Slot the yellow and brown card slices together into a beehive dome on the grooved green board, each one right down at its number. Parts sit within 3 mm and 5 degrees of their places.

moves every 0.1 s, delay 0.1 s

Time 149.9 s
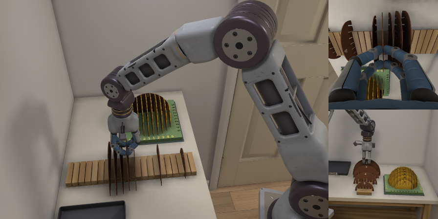C540 R471683421500600500401500488000t518494646i518506646m482506646r482493646e542570388

R500495500
hold
hold
R500488501
R500474502500501500500
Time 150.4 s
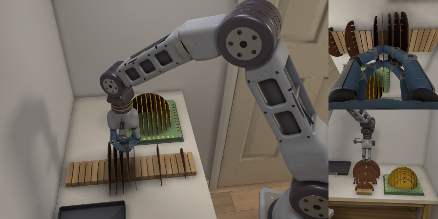C540 R471681421500600500401500488000t518494646i518506646m482506646r482493646e544569387

R500463507500503500500
R501462512500506500500
R502466517500511500500
R502473521500516500500
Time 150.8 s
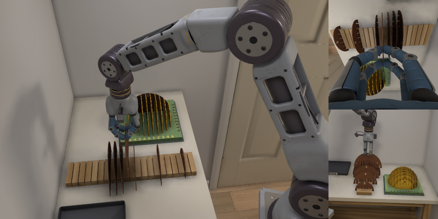C540 R471667424500600500400500493000t518494646i518506646m482506646r482493646e549566386

R502481525500519500500
R502485527500519500500
R503488529500518500500
R503491530500518500500
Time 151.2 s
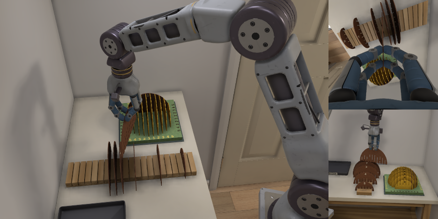C540 R472658434500600500402500519000t518494646i518506646m482506646r482493646e550566389

R503494531501519500500
R503497532501519500500
R503498531500519500500
R503499532500518500500
